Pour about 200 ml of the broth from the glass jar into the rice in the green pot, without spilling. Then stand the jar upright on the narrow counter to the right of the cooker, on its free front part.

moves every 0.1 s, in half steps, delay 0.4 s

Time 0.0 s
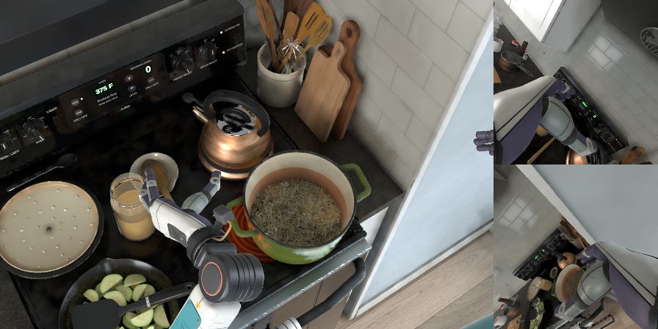C556 R615723409405529486495530595093t515490622i521603619m504605623r487605619l472601598e702770367 L478714388509524597599489493093t515510622i521397619m504395623r487394619l472399598e471769304

hold
Lt500502500i500498499m500499500
Lt500509498i500490495m500494497r500497499
Lt498518493i500480488m500485491r500494497l499494496
Lt500522487i500475482m500479485r500481488l499489492
Lt502519486i500484486m500480485r500476482l498483485
Lt500510489i500492490m500489490r500484487l498485484
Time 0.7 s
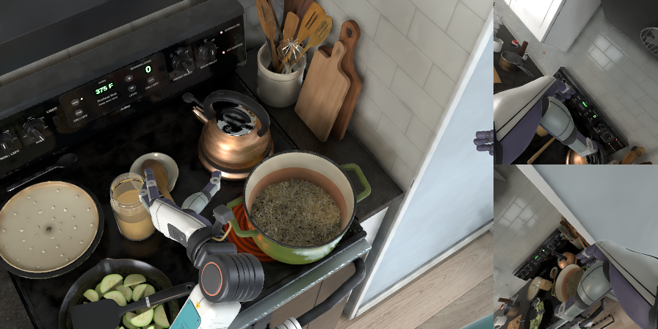C556 R615723409405529486495530595093t515490622i521603619m504605623r487605619l472601598e702770367 L478714388509524597599489493093t515513622i521394618m504394622r487394619l472399598e471769304

Lt500504494i500500497m500493493
Li500499497r500496496
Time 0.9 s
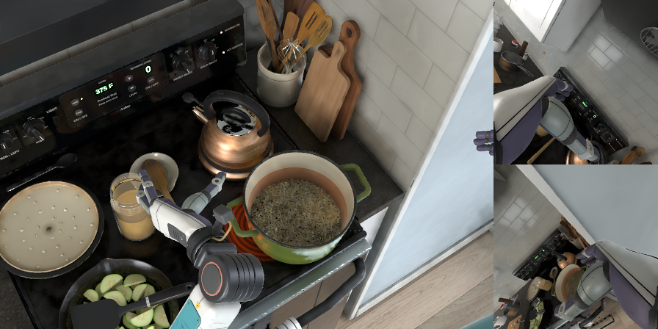C556 R615723409405529486495530595093t515490622i521603619m504605623r487605619l472601598e702770367 L478714388509524597599489493093t514526616i521378609m504381615r487387616l471393595e471769304

Li500501500m500501500r500499499
L496506499t500497502i500506505m500506505r500506505l501503504
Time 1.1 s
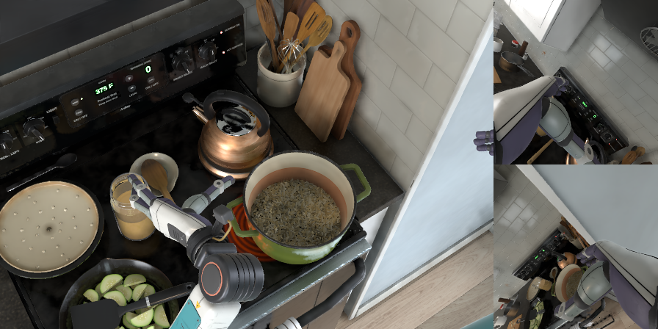C556 R615723409405529486495530595093t515490622i521603619m504605623r487605619l472601598e702770367 L478714388509524597599489493093t516536607i521370602m504371606r487371604l470382585e471769304

L487518501497498501500t500493504i500509508m500509508r500507506
L475536505492496502500t500491508m500509509r500507505l501504504
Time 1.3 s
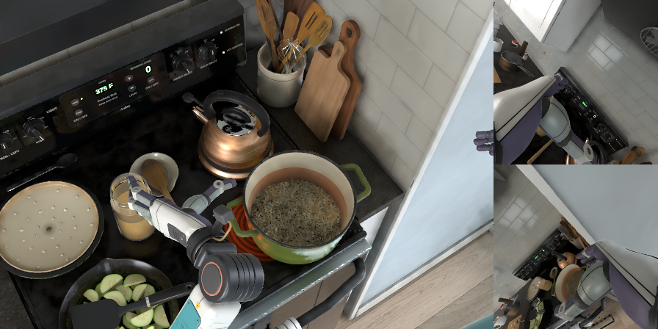C556 R615723409405529486495530595093t515490622i521603619m504605623r487605619l472601598e702770367 L478714388509524597599489493093t515537605i521371600m504368603r487370602l469378580e471769304

L463556509489496502500t500494506i500505504m500504504r500505504l501504505
L453570509486496503500t500496505i500503503m500504503r500504503
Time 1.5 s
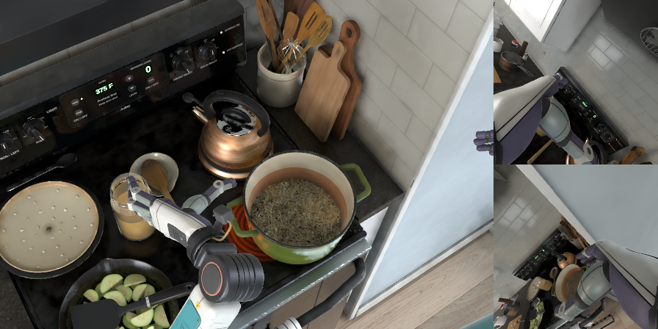C556 R615723409405529486495530595093t515490622i521603619m504605623r487605619l472601598e702770367 L477714388509524597599489493093t515536605i521372601m504370605r487370603l469378580e471769303

L447578510483494503500t500497503m500502501
L448580513483494503500t500496502i500502501m500502501l501501501e515534474
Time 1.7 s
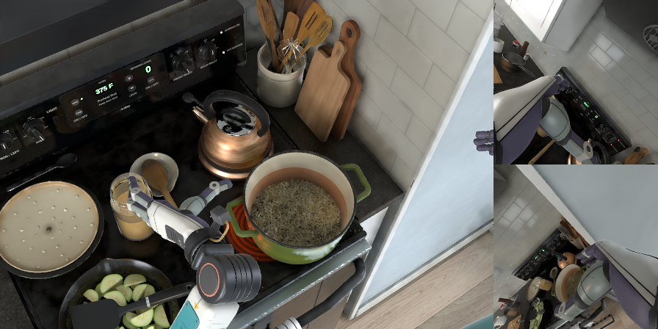C556 R615723409405529486495530595093t515490622i521603619m504605623r487605619l472601598e702771367 L475718388508527596599490495093t515531609i521378607m504376611r487376607l470381584e472772303

R501498498 L449580514485494504500t500490505i500505502m500504502e515530474
L451582515485492504500t500499500i500501500m501500500e513524477
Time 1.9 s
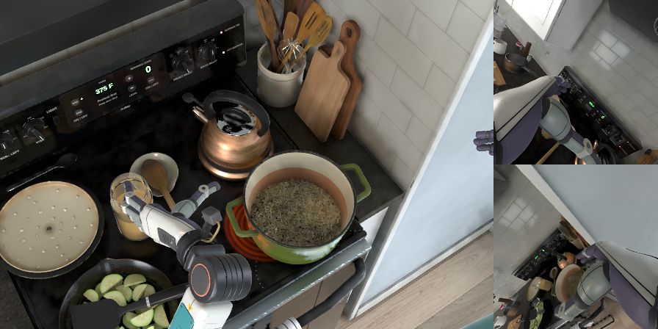C556 R615723409405529486495530595093t515490622i521603619m504605623r487605619l472601598e702771367 L469726390506532595599490497093t515528613i521380608m504378612r487378609l470384586e474777301

L452584518483492503500t500502499m500499500e511518481
L453584519483494503500i500498499e508514484
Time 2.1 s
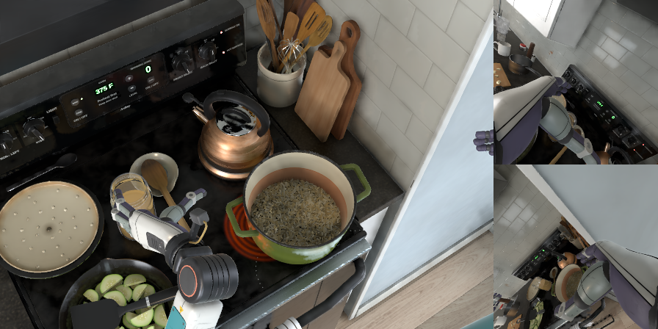C556 R615723409405529486495530595093t515490622i521603619m504605623r487605619l472601598e702771367 L463735391504538592600492499093t515526615i521381610m504380613r487379610l471384587e475782298

L455584520483494503500e506510487
L459582521483492503500e503504492
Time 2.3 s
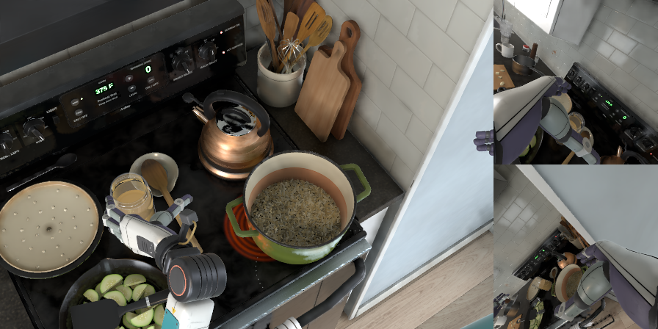C556 R615723409405529486495530595093t515490622i521603619m504605623r487605619l472601598e702770367 L458745393501543590600493502093t515521617i521384610m504382614r487379610l471385587e477785295

L464580524485492504500e499498497
L472576527486494503500e497496501
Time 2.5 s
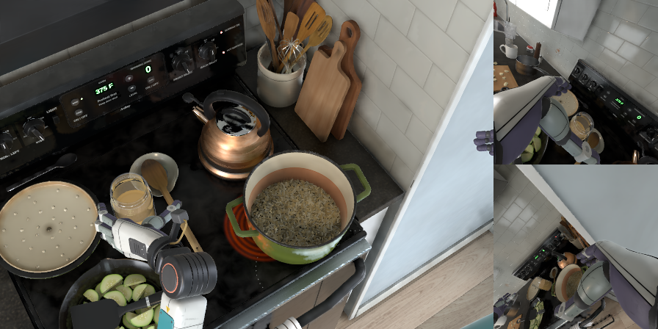C556 R615723409405529486495530595093t515490622i521603619m504605623r487605619l472601598e702770367 L452755395498549587600495505093t515525615i521382610m504380614r487379610l471385587e478786294

L481566525489496502500e496492507
L488548521492496502500
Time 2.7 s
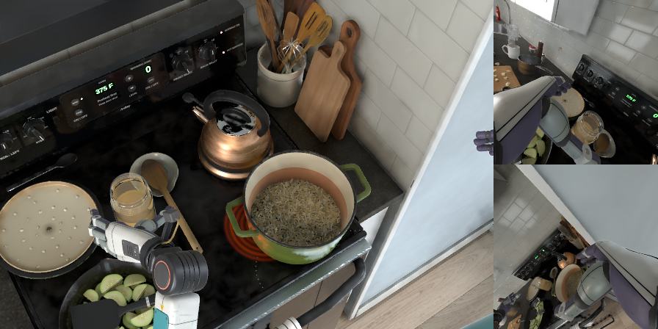C556 R615723409405529486495530595093t515490622i521603619m504605623r487605619l472601598e702770367 L447764397495555584600496508093t515525615i521382610m504380614r487380610l471385587e478787293

L496530514494498501500
L499514509496498502500
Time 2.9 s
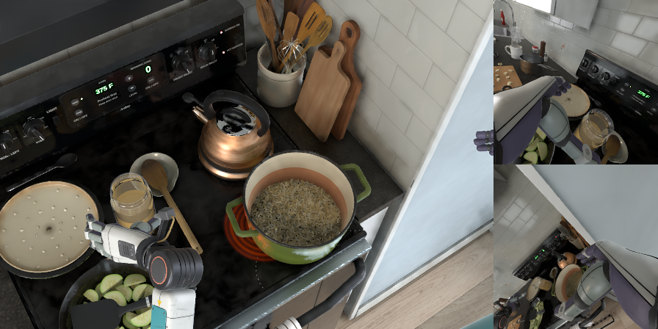C556 R615723409405529486495530595093t515490622i521603619m504605623r487605619l472601598e702770367 L444773400493559580599498510093t515525615i521382610m504380614r487380610l471385587e478786293

hold
L500500500500500500500
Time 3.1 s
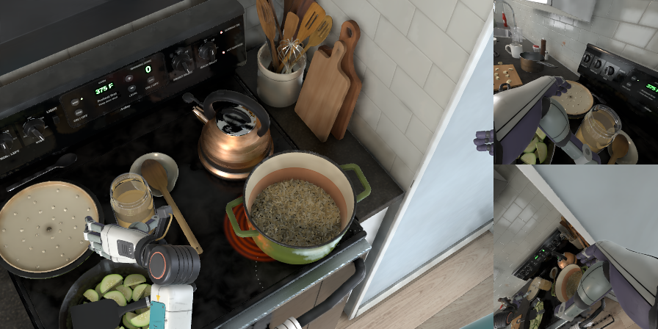C556 R615723409405529486495530595093t515490622i521603619m504605623r487605619l472601598e702770367 L442779403491562578599499512093t515525615i521382610m504380614r487380610l471385587e478786294

hold
hold
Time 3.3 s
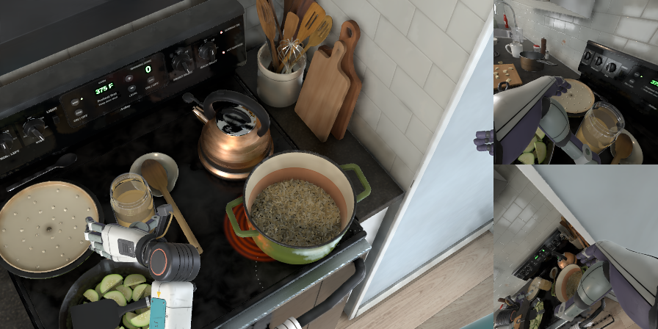C556 R615723409405529486495530595093t515490622i521603619m504605623r487605619l472601598e702770367 L442781404490563577599500512093t515525615i521382610m504380614r487380610l471385587e477785294

L501504506
L503514514
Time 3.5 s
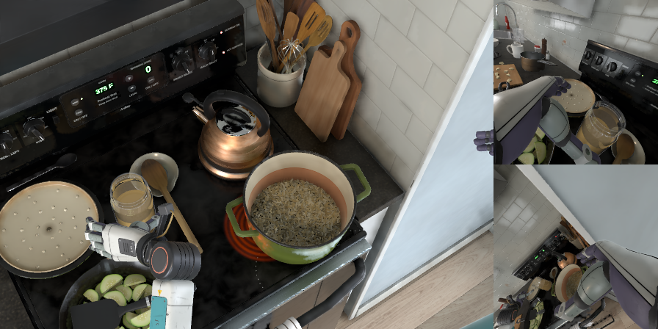C556 R615723409405529486495530595093t515490622i521603619m504605623r487605619l472601598e702770367 L442781404490563577599500512093t515525615i521382610m504380614r487380610l471385587e477785294

L501526527
L499536540m500501501l500501501
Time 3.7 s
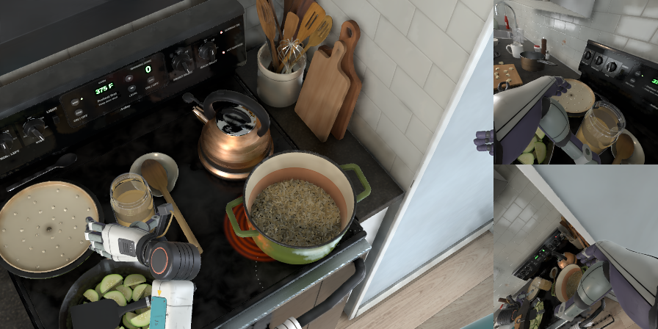C556 R615723409405529486495530595093t515490622i521603619m504605623r487605619l472601598e702770367 L442781404490563577599500512093t515525615i521382610m504380614r487380610l471385587e477785294

L499538545t500497501i500503502m500503502r500503502l501503503
L497540544t500491504m500504501r500505504l501505505e492482530
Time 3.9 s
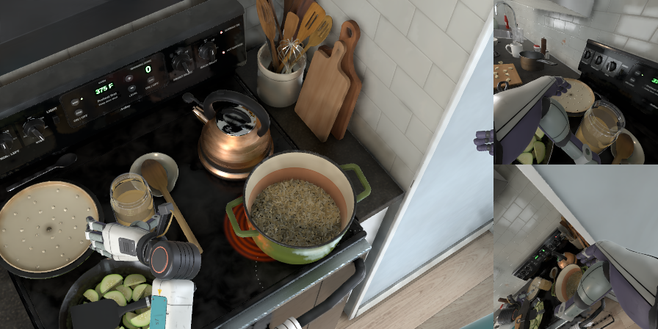C556 R615723409405529485495530595093t515490622i521603619m504605623r487605619l472601598e702770367 L442783406490563577599500512093t515525615i521382610m504380614r487380610l471385587e477785295

L494540544t500499500i500500501m500503501r500501501l500501501
L493534539t500497501i500502502m500505503r500503502l500503502
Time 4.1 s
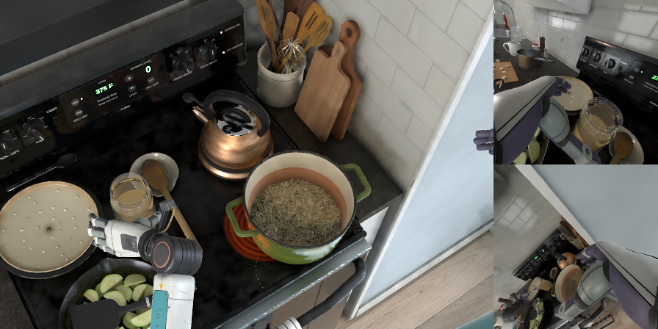C556 R616723409405529486495530595093t515490622i521603619m504605623r487605619l472601598e702770366 L443787411491563577599500512093t515526615i521382610m504380614r487380610l471385587e476784298

L494524527t500499500i500504503m500503503r500505503l500504504
L498514518t500497501i500506504m500504503
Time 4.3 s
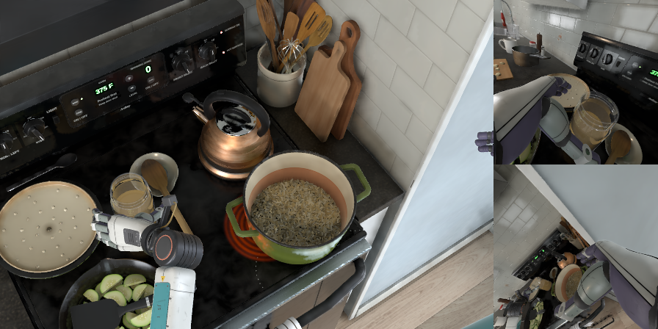C556 R616723408405529486495530595093t515490622i521603619m504605623r487605619l472601598e702770366 L442792416490563577599500512093t515523616i521384611m504382615r487382612l472387590e476782302

L503508514t500497502i500506504m500504503r500505503l500504503
L504502508t500497501r500503502e498494506
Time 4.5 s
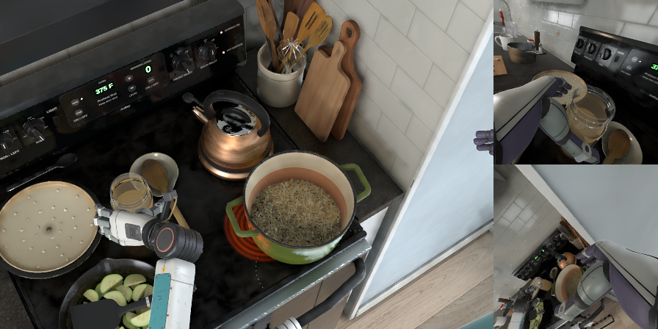C556 R615724409405529485495530595093t515490622i521603619m504605623r487605619l472601598e702770367 L441796420490563577599500513093t515521616i521384611m504384616r487383612l472388591e475781305

L502498504t500497501
Lt500497501i500502501m500501501r500501501l500501501
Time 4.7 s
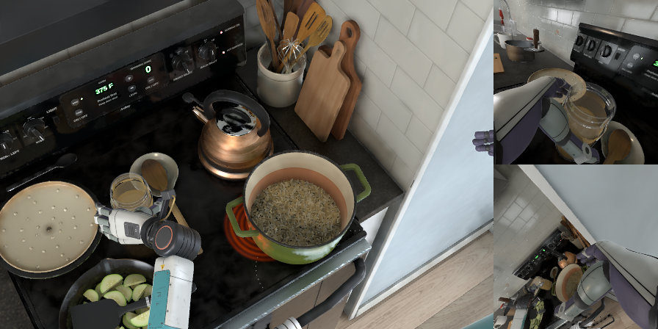C556 R615723408405529485494530595093t515490622i521603619m504605623r487605619l472601598e702770367 L440798422490563577599500513093t515520617i521387614m504387618r488387615l472392594e475781307

Lt500497502i500505502m500505502r500504502l500504503
Lt500497502i500507503m500506502r500505503
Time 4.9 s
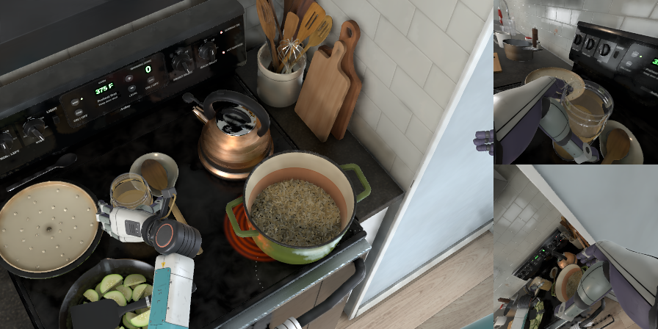C556 R615723409405529486495530595093t515490622i521603619m504605623r487605619l472601598e702770366 L441798423490563577599500512093t515518618i521391616m504389620r488389616l472394595e475781308

Lt500497502r500506502l500505503
Lt500496502m500504501r500505501l500504503
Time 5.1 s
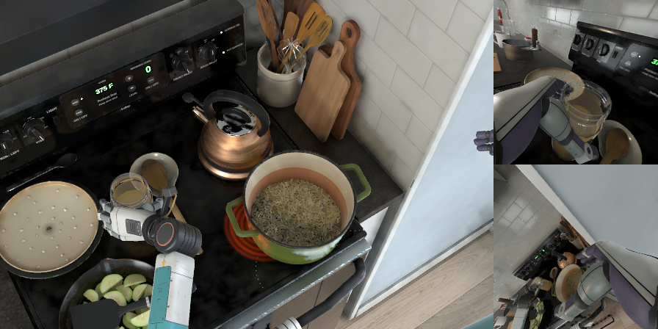C556 R615723409405529486495530595093t515490622i521603619m504605623r487605619l472601598e702770366 L441798423490563577599500512093t515516619i521392617m504390620r488390617l472394595e475780308

L499500497t500496502i500498500m500503501r500505500
Lt500496501m500506500r500505500
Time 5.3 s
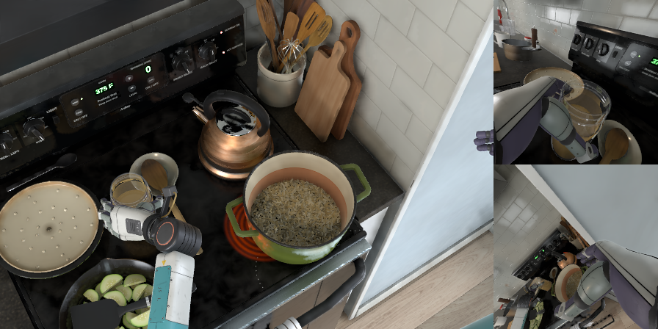C556 R615723409405529486495530595093t515490622i521603619m504605623r487605619l472601598e702770366 L441798424490563577599500512093t515514620i521395618m504393622r488392618l472397597e475780308

Lt500496500r500505500l500502501
Lt500496500m500505500r500505500l500503502
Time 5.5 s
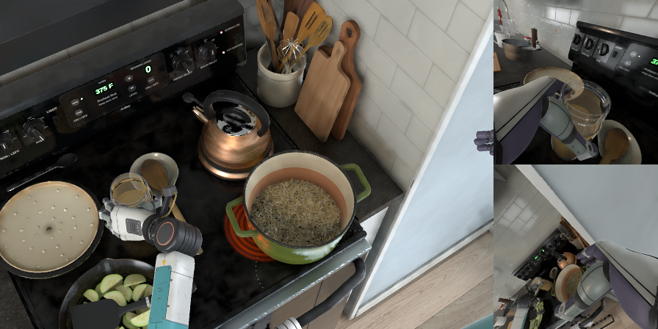C556 R615723409405529486495530595093t515490622i521603619m504605623r487605619l472601598e702770366 L441798423490563577599500512093t515512621i521397619m504396622r488396620l472399599e475780308

Lt500496500m500506500r500504500
Lt501500500m500506500r500504500
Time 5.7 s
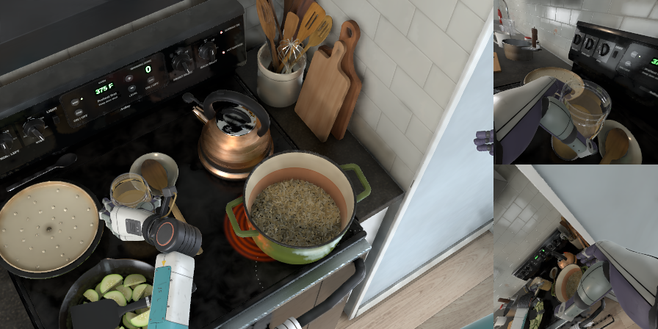C556 R615723409405529486495530595093t515490622i521603619m504605623r487605619l472601598e702770366 L441798423490563577599500512093t515509622i521396619m504398623r488399620l472401600e475780308

Lt501491502i500505502m500503501r500501500l500502501
Lt501472501i500514504m500507501
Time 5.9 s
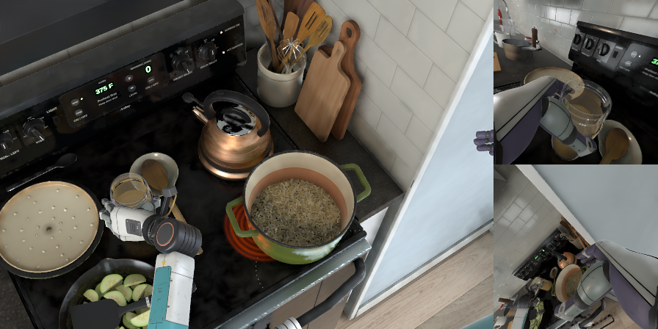C556 R615723409405529486495530595093t515490622i521603619m504605623r487605619l472601598e702770366 L441798423490563577599500512093t515507622i521395619m504402623r488403620l472402601e475780308

Lt502455497i499521504m500512500r500499500
Lt503452495i499522504m500515500
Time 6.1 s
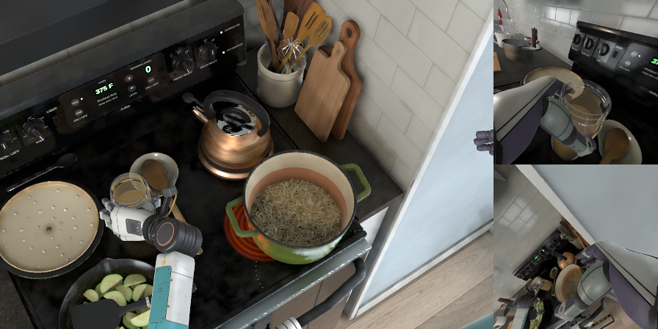C556 R615723409405529486495530595093t515490622i521603619m504605623r487605619l472601598e702770366 L441798423490563577599500512093t515507622i521395619m504403622r488405620l472404601e475780308

L500500500
Li500522504m500516500
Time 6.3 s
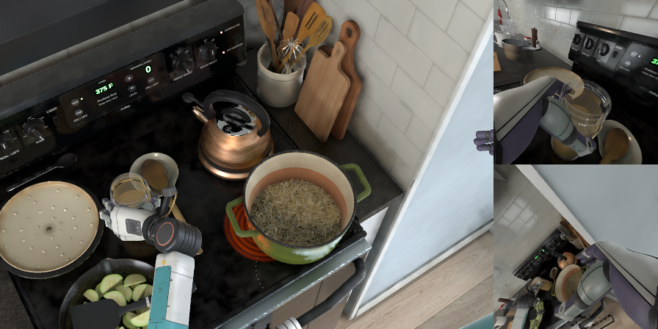C556 R615723409405529486495530595093t515490622i521603619m504605623r487605619l472601598e702770367 L441798423490563577599500512090t515506622i521398619m504403623r488405620l472405602e475780308

L499500497
Lt502454494
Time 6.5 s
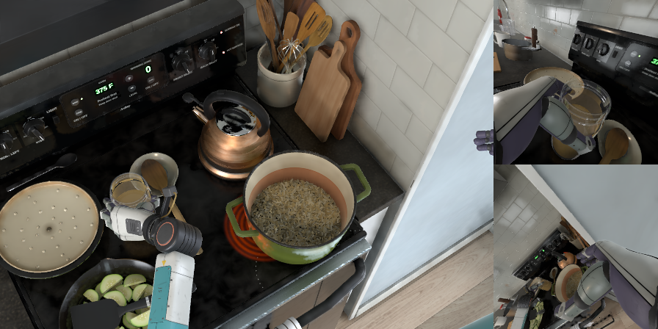C556 R615723409405529486495530595093t515490622i521603619m504605623r487605619l472601598e702770367 L441798423490563577599500512088t515504623i520399620m504403623r488405620l472405602e475780308

hold
L502494501
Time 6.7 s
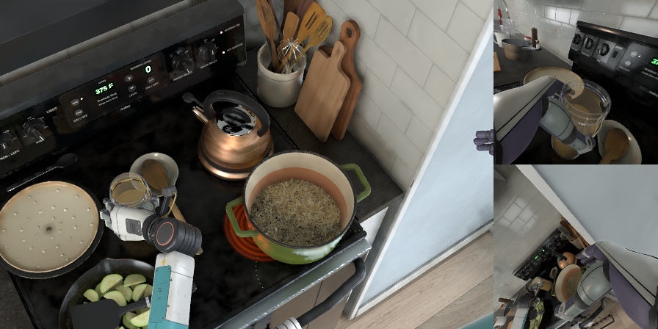C556 R615723409405529485495530595093t515490622i521603619m504605623r487605619l472601598e702770367 L441798423490563577599500512088t515504623i520398620m504403623r488404620l472405602e475781308

L503486502
L506472502
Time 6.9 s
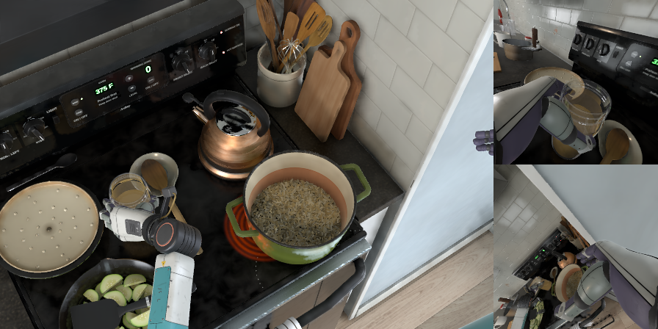C556 R615723409405529485494530595093t515490622i521603619m504605623r487605619l472601598e702770367 L441798423490563577599500513088t515504623i521398620m504403623r488404620l472405602e475781308

L507452500
L516432498i501522504r500507501e489470505
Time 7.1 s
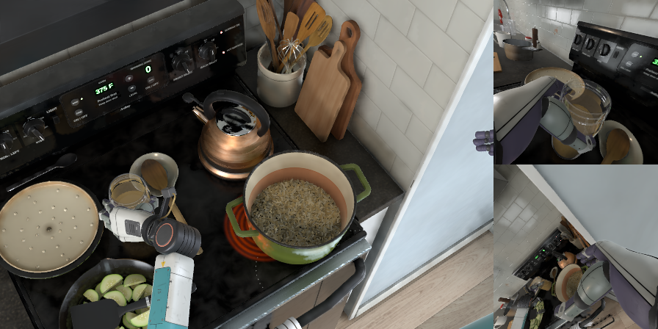C556 R615723409405529485495530595093t515490622i521603619m504605623r487605619l472601598e702770367 L441798423490563577599500513088t515504623i520398620m504403623r488404620l472405602e475780308

L525418495501502503500t509453495e487464506
L537422498500504507500e489468505
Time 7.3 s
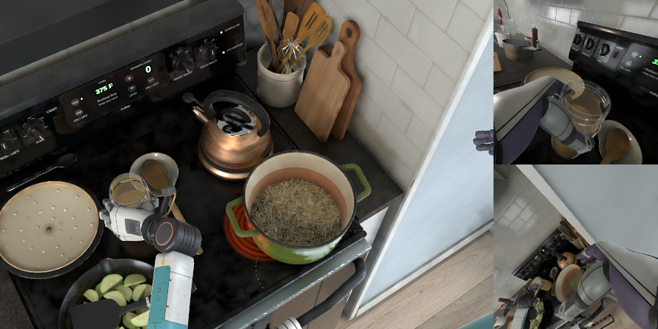C556 R615724409405529486495530595093t515490622i521603619m504605623r487605619l472601598e702770367 L441797424491564577599500513088t511503623i520398620m504403623r488404619l472405602e475780308

R500500500 L550428500499508512500e491468506
R502498497 L560436500499510516500e491466506
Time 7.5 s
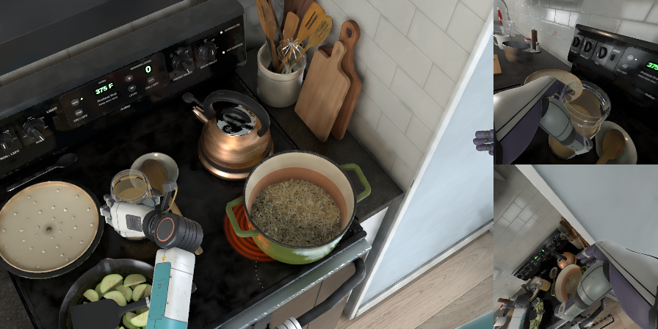C556 R615723408405529486495530595093t515490622i521603619m504605623r487605619l472601598e702770366 L443790424491563577599500512088t510504622i520399620m504403623r488404620l472405602e474777309

L566444498498512521500t507453494r500504500e492470504
L570454503499516523500e493474503
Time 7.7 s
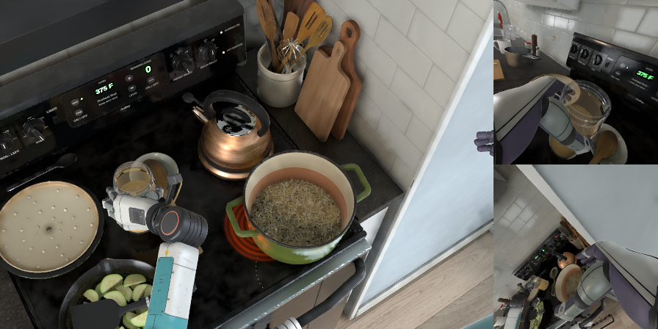C556 R615723409405529486495530595093t515490622i521603619m504605623r487605619l472601598e702770366 L447782424490563577599502511088t512504623i521399620m504403623r488405620l472405602e473774310

L570462503498518525500e494470506
L569468501495518526500r500502500e493460507
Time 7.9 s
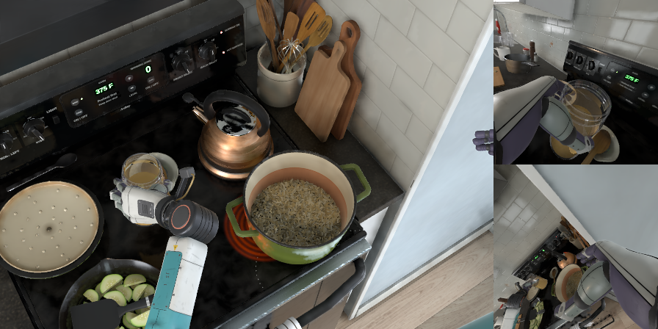C556 R615723409405529485495530595093t515490622i521603619m504605623r487605619l472601598e702770366 L453776424489563577599508507088t513504623i520399620m504403623r488406620l472405602e472770310

L571470502495518526500r499500500e493456510
L571474502495516526500
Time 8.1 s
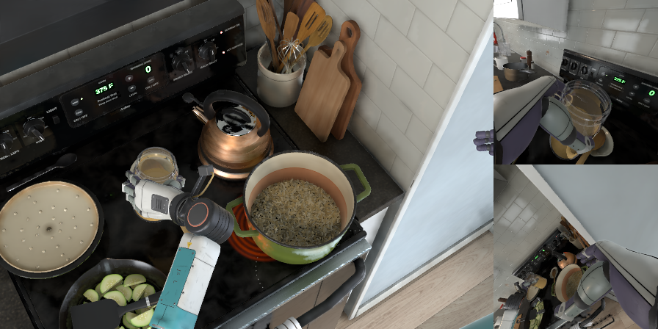C556 R615723409405529485495530595093t515490622i521603619m504605623r487605619l472601598e702770366 L460771424488563577599517501088t514504623i520399620m503403623r487406620l472405602e471767311

R501500498 L569480501494516527500
L569484501492516526500
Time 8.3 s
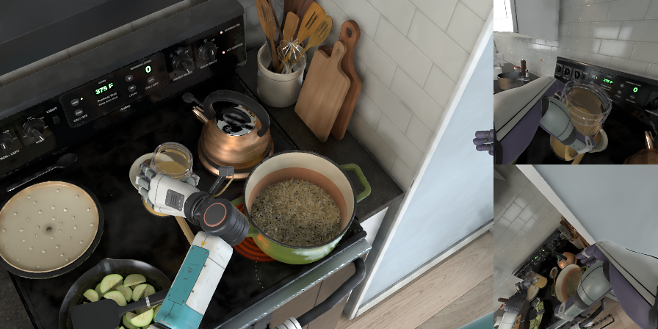C556 R615723409405529486495530595093t515490622i521603619m504605623r487605619l472601598e702770367 L468768425487563577596527495088t514504623i520399620m503404623r487406619l472405602e470763311

L571484502491514528500
L574486501493512529500i500520504r501502500
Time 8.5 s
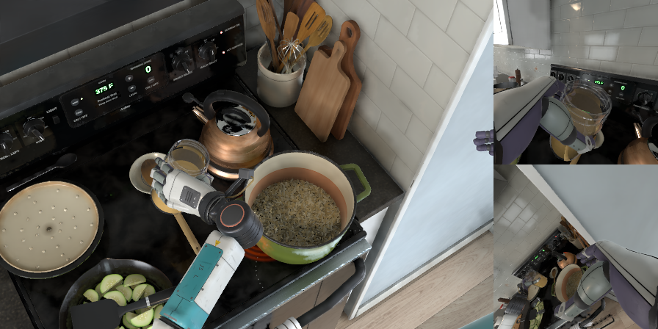C556 R615723409405529486495530595093t515490622i521603619m504605623r487605619l472601598e702770367 L476766425485563576593536488088t515504623i520399620m503404623r487406619l472405602e470760313

L574488501493512529500
L571492502493510529500
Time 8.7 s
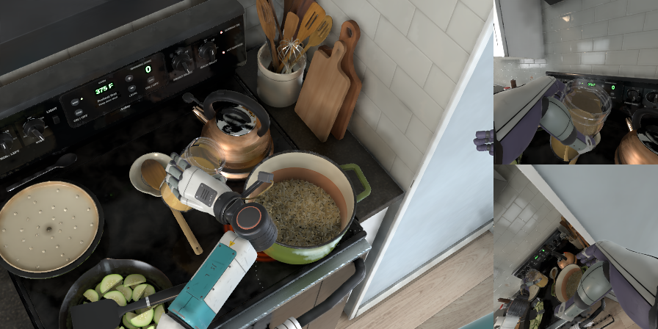C556 R615723409405529486495530595093t515490622i521603619m504605623r487605619l472601598e702771367 L483765426484564575588544481088t515504623i520399620m503404623r487406619l472405602e471763316

L567494501495508528500t501452494i501519503m501513499r500498500
L560496500496504524500
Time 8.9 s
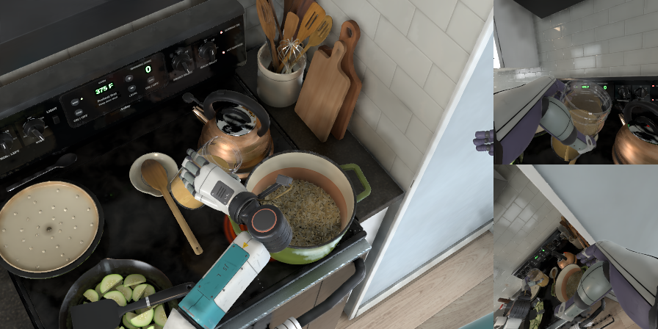C556 R615723409405529486495530595093t515490622i521603619m504605623r487605619l472601598e702770367 L491764426480565574581553476088t516505623i520399620m503404623r487406619l472405602e473769321

L552496498498502521500
L537498498499502516500t499452494i502519503r500502500e515510524
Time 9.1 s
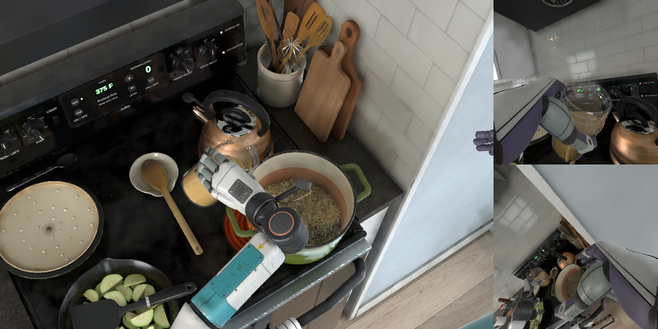C556 R615723409405529486495530595093t515490622i521603619m504605623r487605619l472601598e702770367 L499763427476565572574560471088t517505623i519400620m503405623r487407619l472405602e476774326

L523498498499502512500r500504501
L511496498
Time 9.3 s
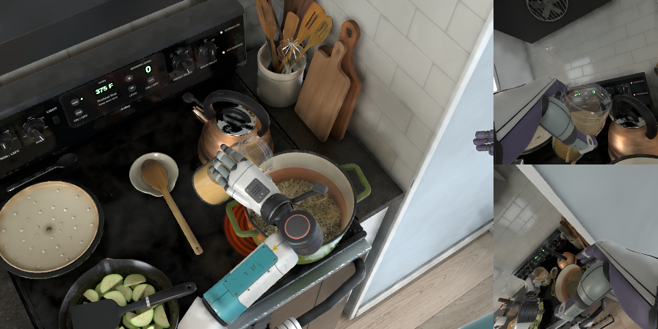C556 R615723409405529486495530595093t515490622i521603619m504605623r487605619l472601598e702770367 L505764427471563572568566469088t517505623i519400620m504405623r487406619l472405602e479778331

L507496497t499452494r500499500
L504494498501500503500t498452494r500502500
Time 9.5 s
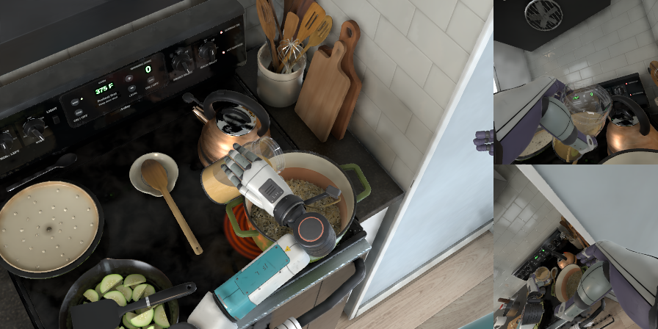C556 R615723409405529486495530595093t515490622i521603619m504605623r487605619l472601598e702770367 L509764427468562571564570468088t517505623i520400620m504405623r487406619l472405602e481780334

hold
L501494496501500503500
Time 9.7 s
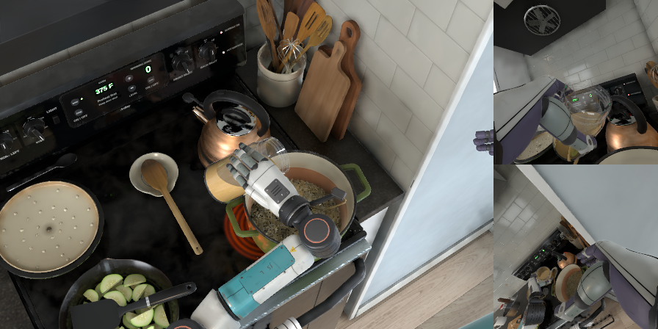C556 R615723409405529486495530595093t515490622i521603619m504605623r487605619l472601598e702770366 L511764427467562572562571468088t516505623i520401620m504404623r487408620l472405602e482780335

Li502518503r500501500
hold
